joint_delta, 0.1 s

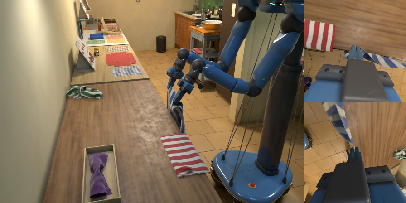R joints -11 19 101 -4 -98 -80, 602 -128 939, 38 0 -92, 92 0 38, 2. L joints -16 17 102 -9 -87 14, 623 96 950, 54 0 -84, 0 -100 0, 3. Torso joints 688. Base. Camera 993 1323 1540, -17 -89 -42, -98 20 -2

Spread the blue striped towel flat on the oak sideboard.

R504522427505524499498 L507520430508528500497 B500500500
